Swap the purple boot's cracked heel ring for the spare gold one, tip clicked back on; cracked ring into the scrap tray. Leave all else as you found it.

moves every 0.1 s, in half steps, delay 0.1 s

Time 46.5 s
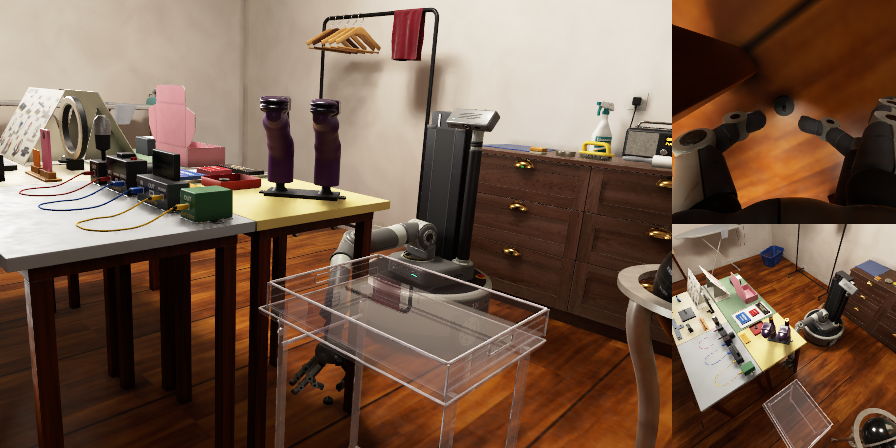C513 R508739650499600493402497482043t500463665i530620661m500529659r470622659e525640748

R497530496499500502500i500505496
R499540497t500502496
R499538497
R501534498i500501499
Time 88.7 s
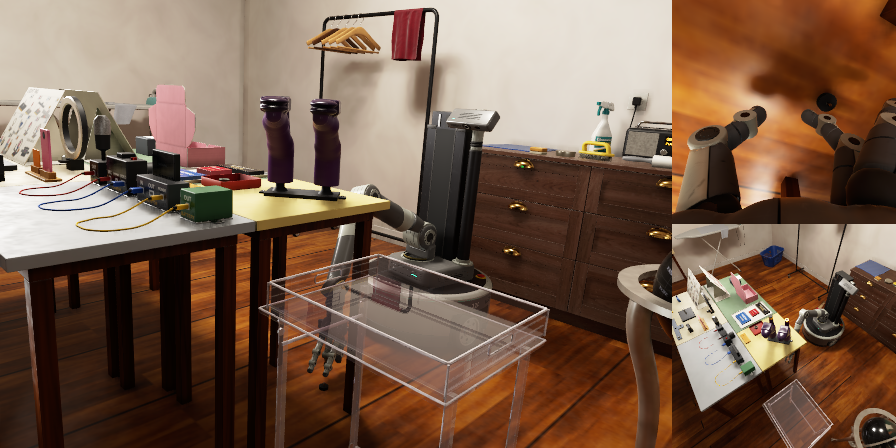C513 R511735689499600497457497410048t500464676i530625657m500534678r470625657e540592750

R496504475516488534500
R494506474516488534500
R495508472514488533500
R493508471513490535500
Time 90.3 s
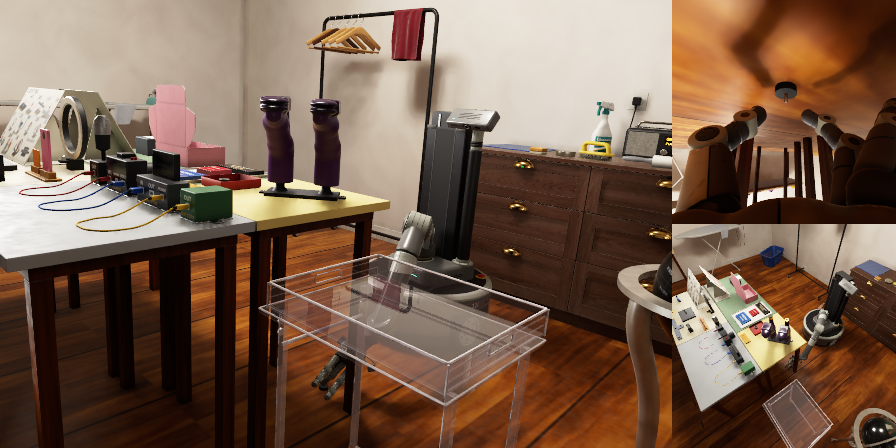C513 R505739672437577512480498402048t500464676i530625657m500534678r470625657e582610718

R498518499
R499520497
R501522498502502501500
R500520500
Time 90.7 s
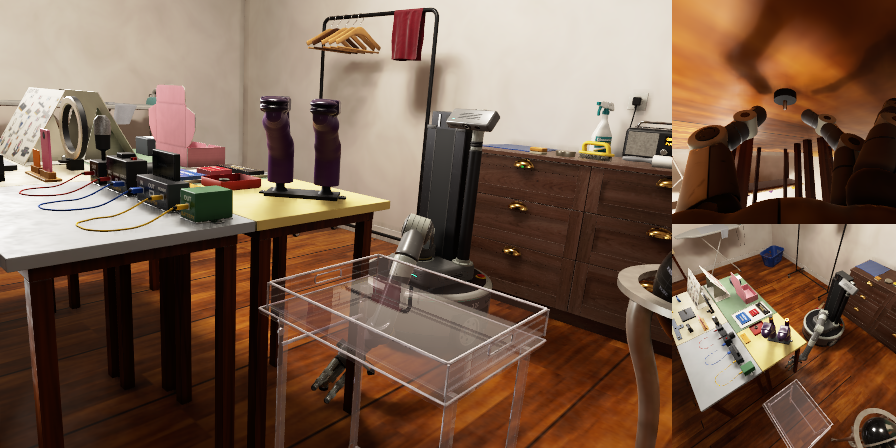C513 R505743671437577512479499402048t500464676i530625657m500534678r470625657e581615717

R500518500
R500512500
R500508500
R500504500
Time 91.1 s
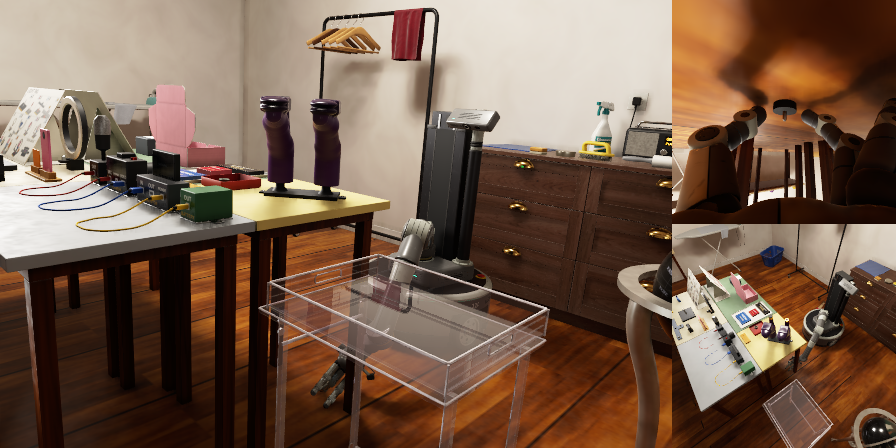C513 R505746671437576513479499402048t500464676i530625657m500534678r470625657e581617716

R500502500
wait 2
Rt500502500i500503497m500496501r500501499
Rt500505502
Rm500496501
Rt500504502i500503497m500496501
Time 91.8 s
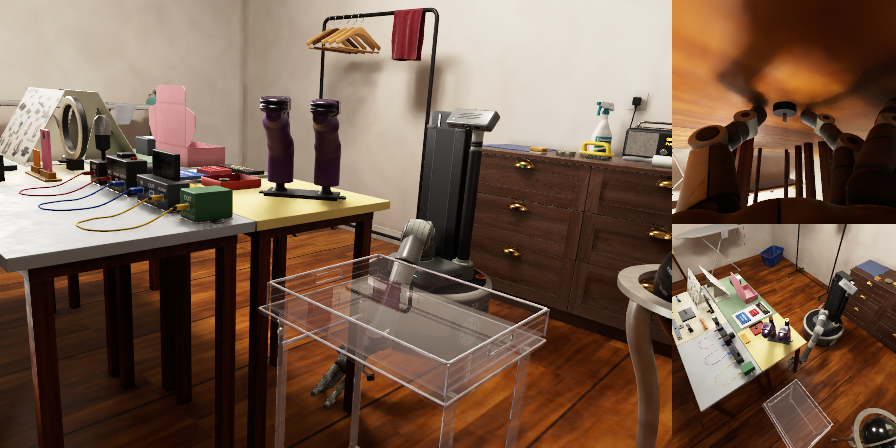C513 R505747671437576513479499402044t500464676i530626656m500532679r470626656e581617716

Rm500496501
Rm500496501
Rm500495500
Ri500502498m500494500
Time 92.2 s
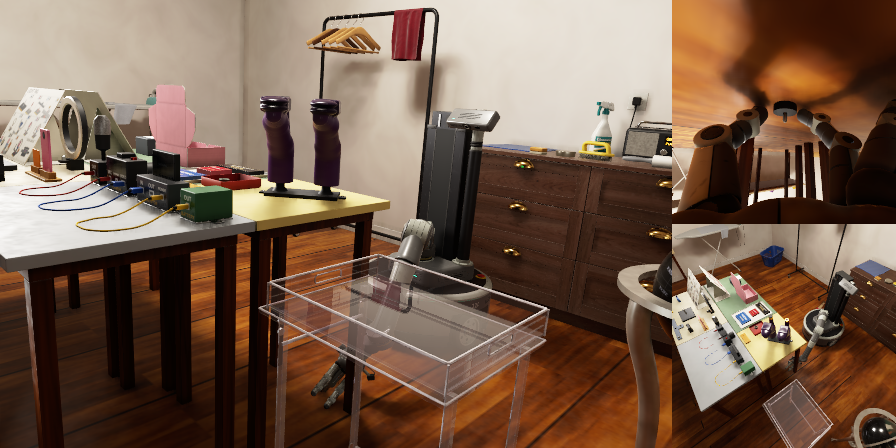C513 R505746671437576514479500402039t500465678i530627655m500528680r470626656e581617716

Rm500493499
Rm500493499
Rm500493499
R498504499497498501500m500493499
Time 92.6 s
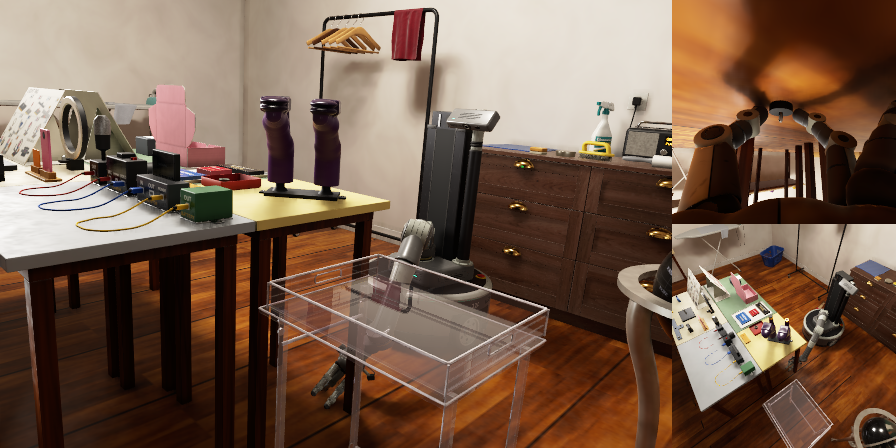C513 R505746671437576514479500402032t500465678i530628653m500520679r470626656e581617716

Rm500493499
Rm500493498
Rm500492498
R497504501m500491497
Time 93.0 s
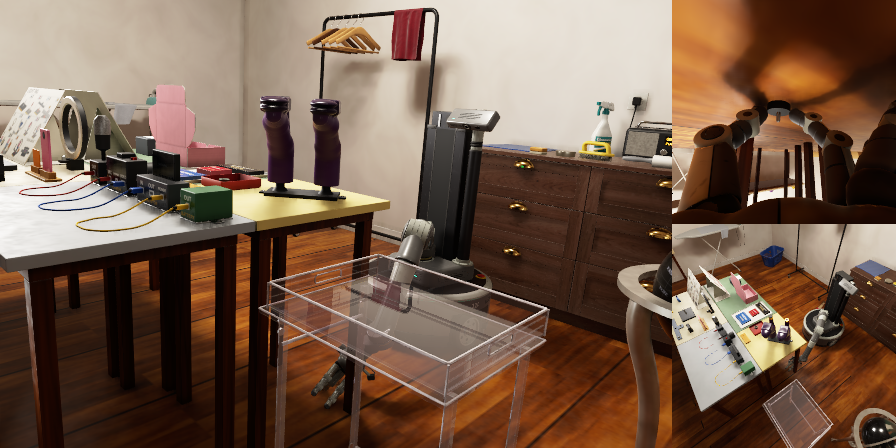C513 R505746671437576513479499402029t500465678i530628653m500517679r470626656e581617716

R497502501
R497500501
R497496501
R497492501
R500488500
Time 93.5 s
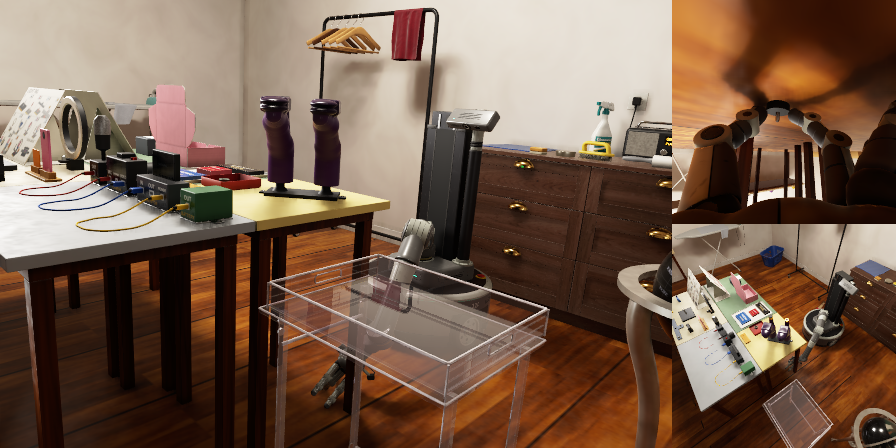C513 R505746671437576513479499402028t500464678i530628653m500516679r470626656e581616717

R500486500
R501484498
R500488500
hold
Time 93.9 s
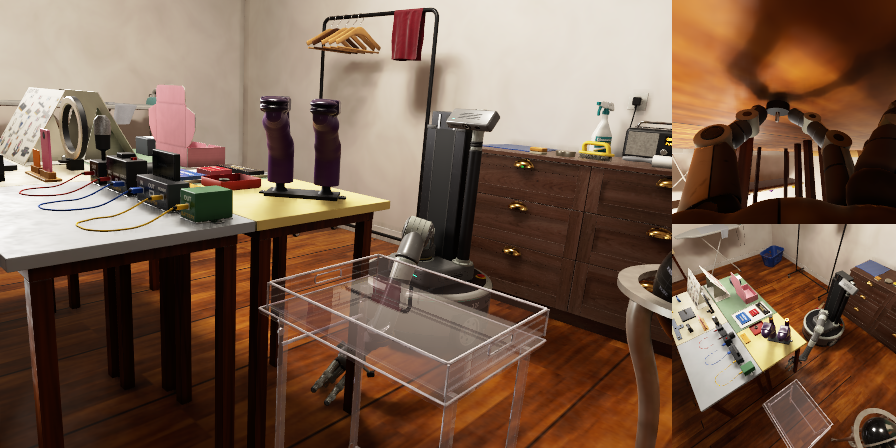C513 R505743671436576512479498402028t500464678i530628653m500515679r470626656e582614717

hold
hold
R502500505498502495500
R503498511499504490500
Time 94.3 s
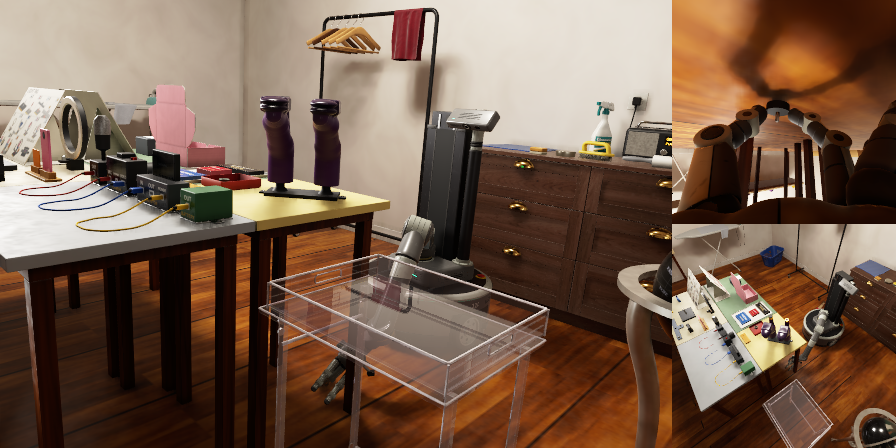C513 R505743672437577512479499402028t500464678i530628653m500515679r470626656e582614717

R504494514498504487500
R505496516495506484500
R505494519495506481500
R505494521495508477500
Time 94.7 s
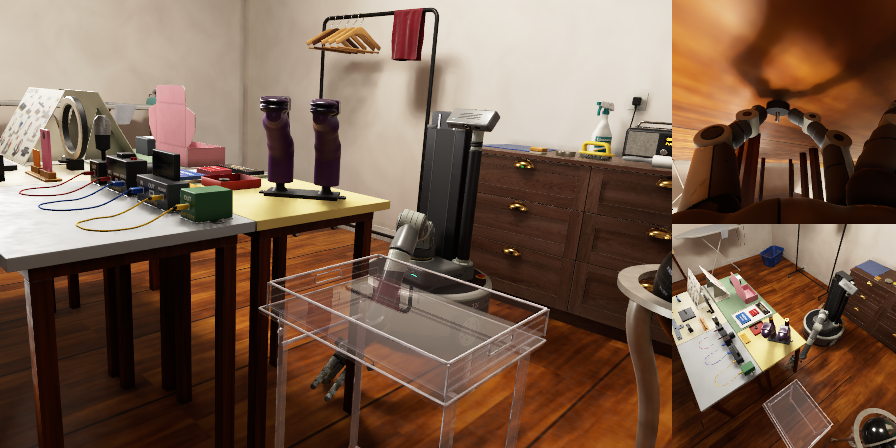C513 R507742676447584512475498403028t500464679i530628653m500515679r470626656e574607721

R505494523492510473500
R505494528490510469500
R505494528487510465500
R503494527487512465500
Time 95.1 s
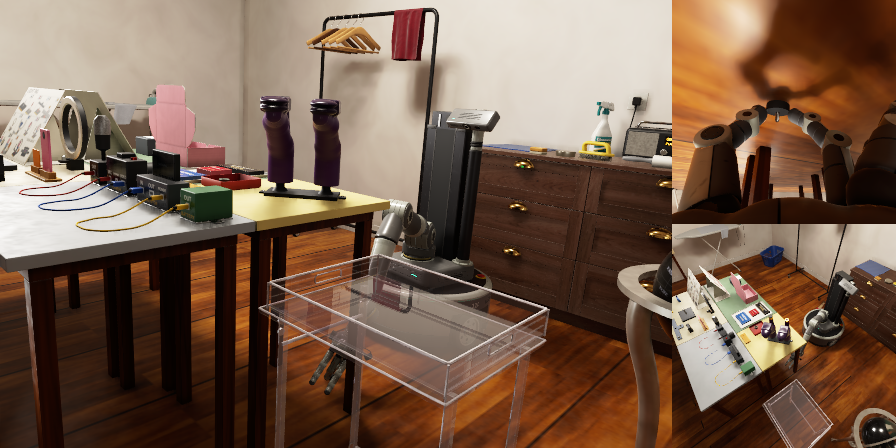C513 R508741680465593510469498405028t500464679i530628653m500515679r470626656e563601728

R503496527487512465500
R504498525485510464500
R503500524484510466500
R503500524484512466500
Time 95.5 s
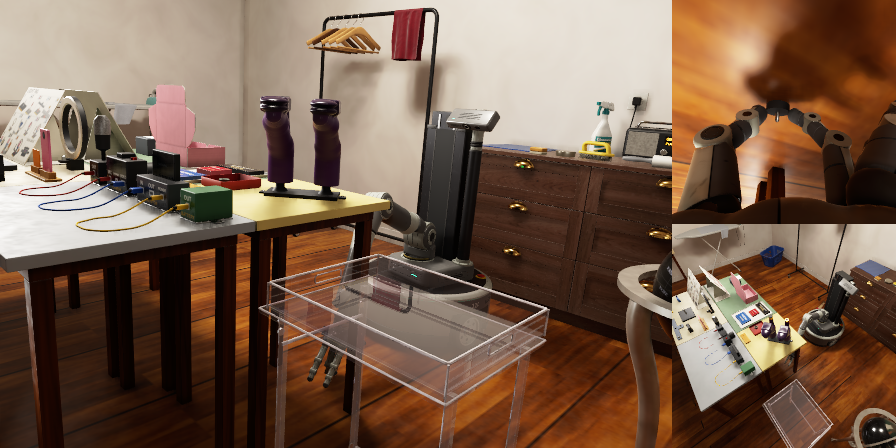C513 R510741686490599502461498408028t500464679i530628653m500515679r470626656e546597741

R503502524483512465500
R502504522483512465500
R502504522482512467500e422534587
R502504522482512467500
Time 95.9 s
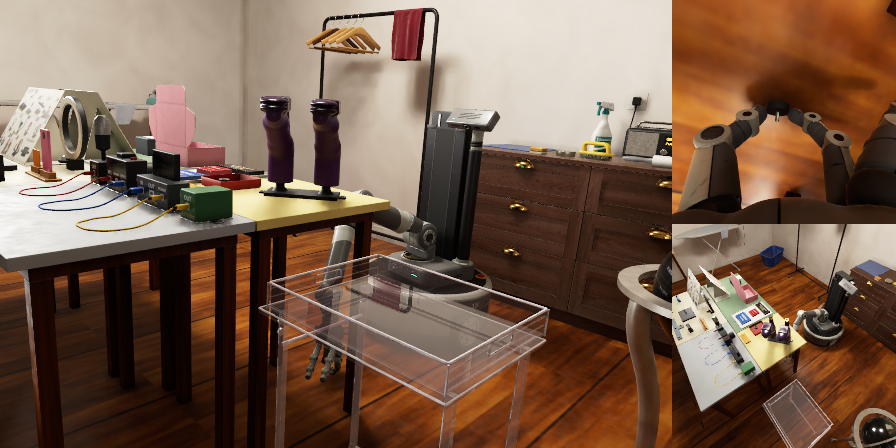C513 R511741691516598488451497413028t500464679i530628653m500515679r470626656e525601762

R500506521479510468500
R502508517479510468500
R502510517479512468500
R502510517478512470500
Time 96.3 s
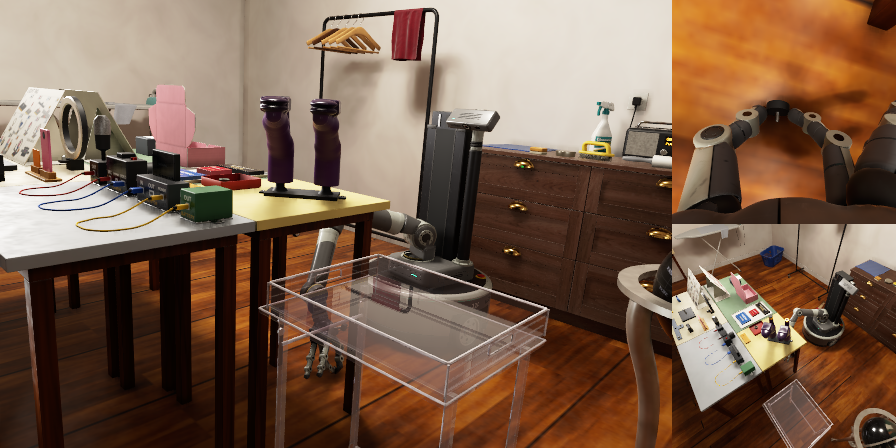C513 R512742694534590474445497417028t500464679i530628653m500515679r470626656e515609776

R500510516477512471500
R499510513477510471500
R500512512479510472500
R500510509480510475500
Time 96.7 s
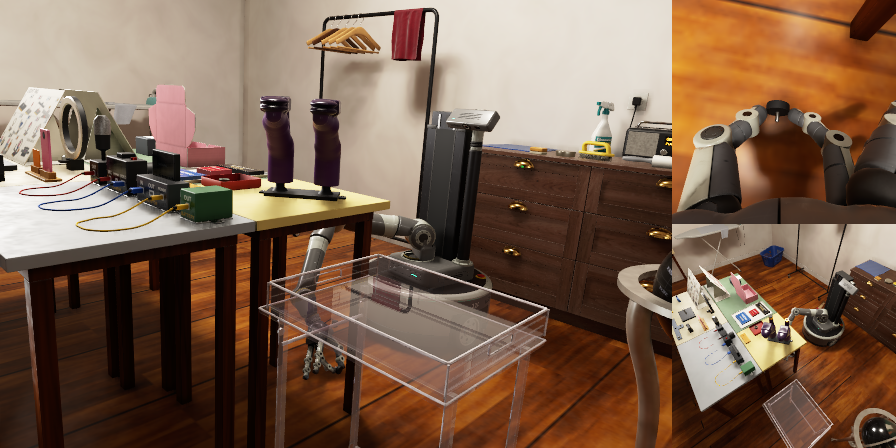C513 R512744697551573455436497423028t500464679i530628653m500515679r470626656e505627796

R499508506483508481500
R501506503489506487500
R502504501495502493500
R500500500497500498500
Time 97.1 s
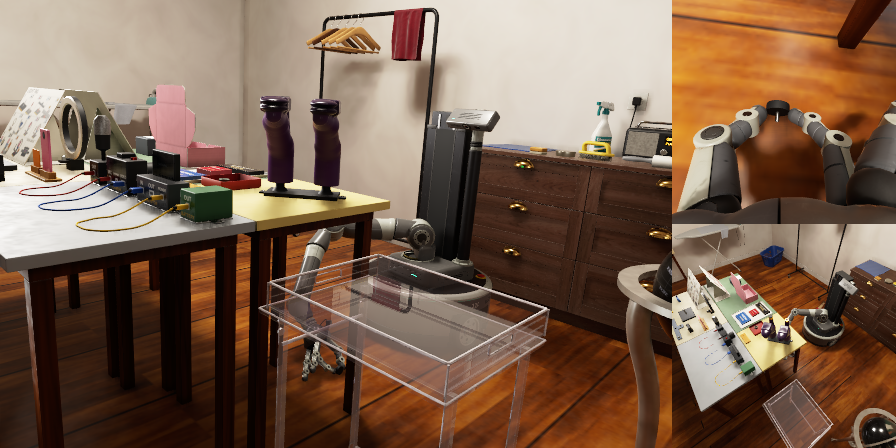C513 R513745697556563447433497426028t500464679i530628653m500515679r470626656e504636803

hold
hold
R502504501502500501500
R501508503
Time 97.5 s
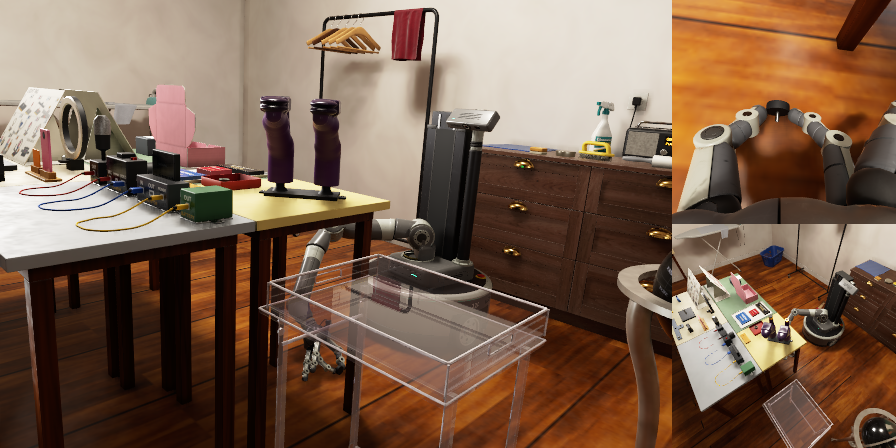C513 R512745697556563446433496426028t500464679i530628653m500515679r470626656e504637803

R499508502
R500506500
R500504500
R500506500
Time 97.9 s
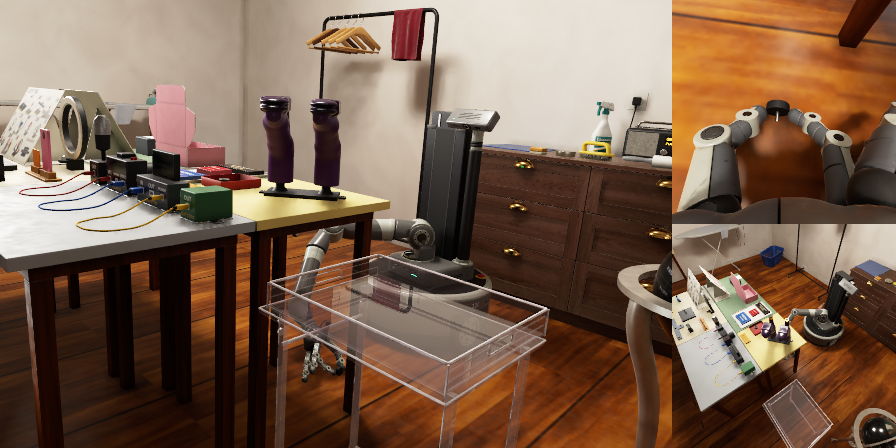C513 R513746697556563446433496426028t500464679i530628653m500515679r470626656e504637803

R500504500502500501500
Rm500502501
Rt500502500
R500502500t500502500
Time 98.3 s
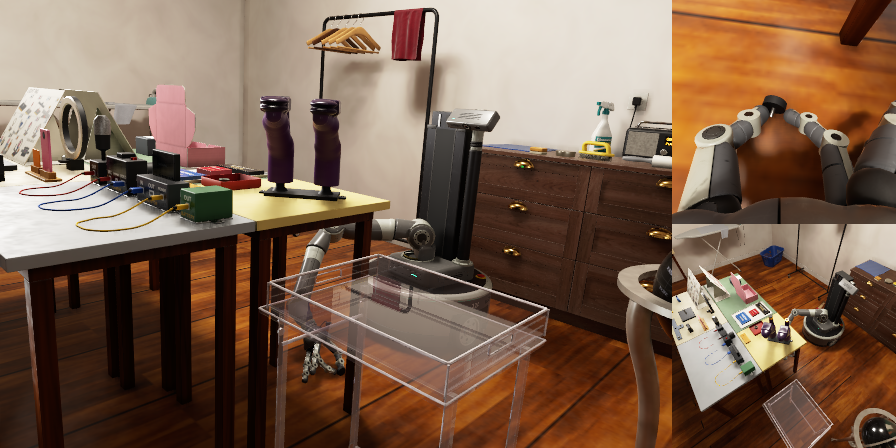C513 R512746697556564447433497426022t500467678i530628653m500512678r470626656e504637802

hold
Rt500502501m500501500
Rt500491499m500504499
hold
Rt500493498m500504499
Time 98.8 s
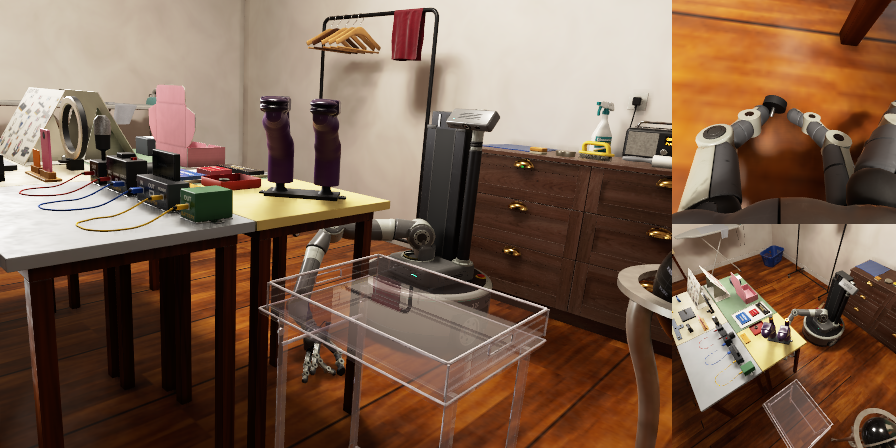C513 R512746697556564447433497426026t500466678i530628653m500515678r470626656e504637802

Rt500491499m500505500
Rt500489500m500505500
Rt500486501m500506501
Rt500484501m500506501
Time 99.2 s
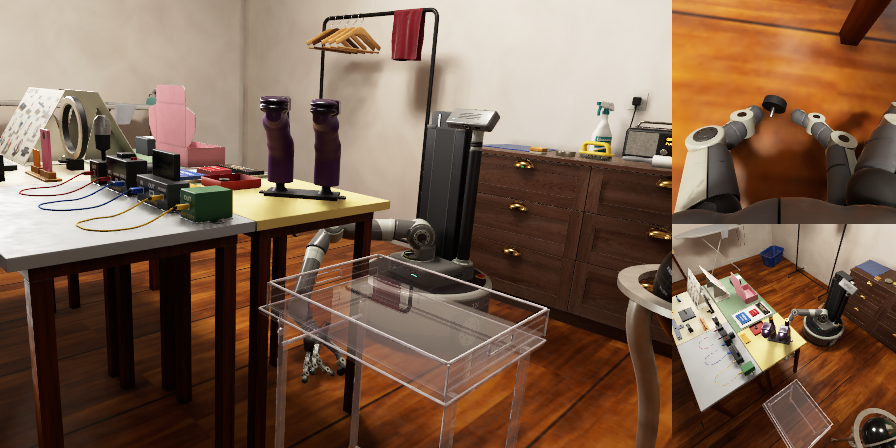C513 R512747697556564447433497426043t500455677i530628653m500521678r470626656e504637802

Rm500505501
Rt500492501
Rt500501501m500502500
Rt500511501
Rt500514500
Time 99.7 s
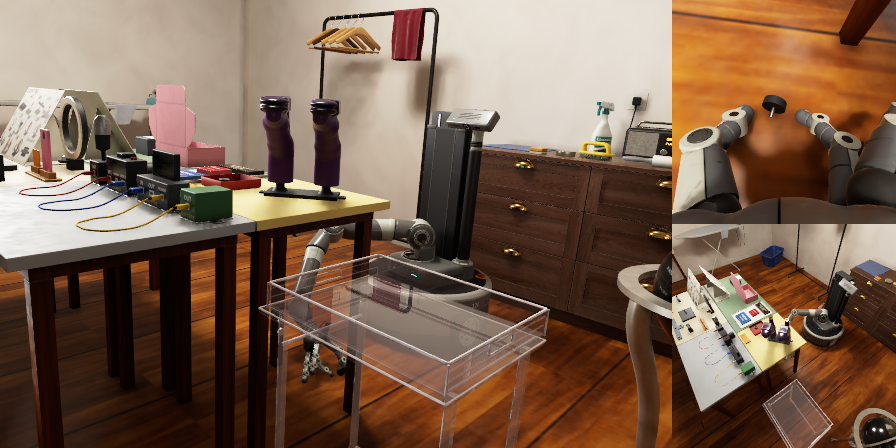C513 R512747697556564447433497426057t500446678i530628653m500526678r470626656e504637802

Rt500516499
R500496500501500503500t500501497i500496504m500520500r500499501
R500490500504500505500t500497496
R503482499508502507500t500493497
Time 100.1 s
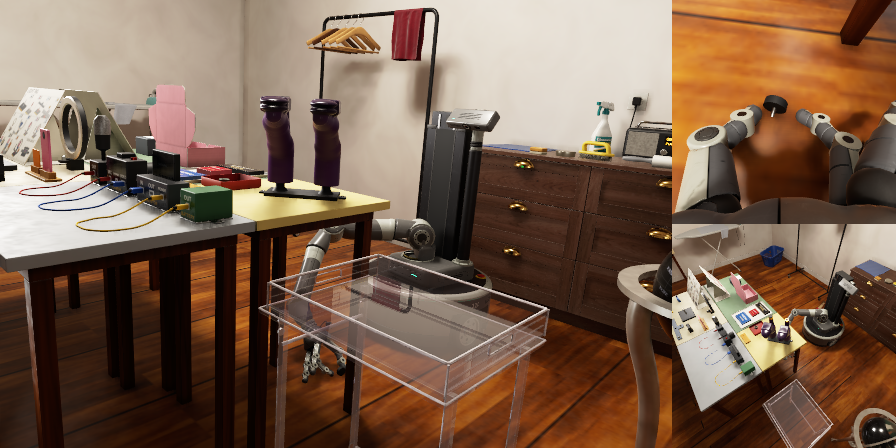C513 R513746698555565448433497426054t500457677i530627655m500534679r470626656e504635802

R503480499509502509500t500496499
R503478499511502513500
R504478497515502515500
R506478497517504519500
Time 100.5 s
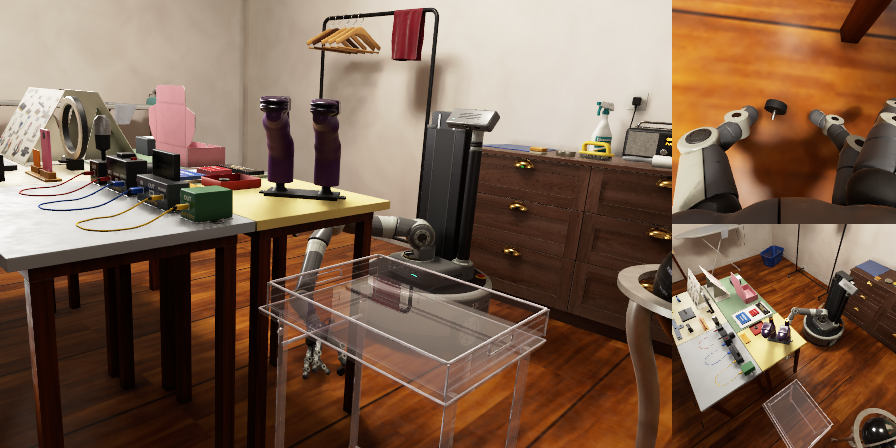C513 R513743698550571451432498427071t500452675i530625657m500546678r470625657e505627799

R508480498519504520500
R507482495522504522500
R507486495523504524500
R510486494525504525500
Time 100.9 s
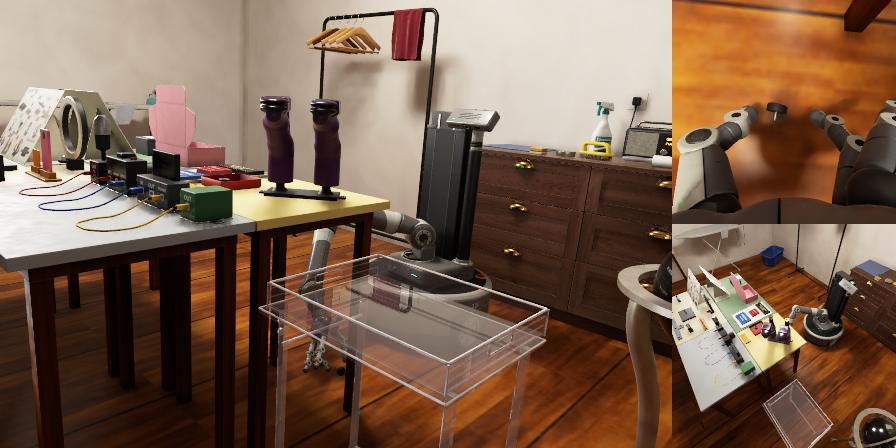C513 R514738697535586463430498429071t500451675i530625657m500546678r470625657e513605785

R509488496527504526500
R510490494528504527500
R510494494528504527500
R510496494528504527500e585462405
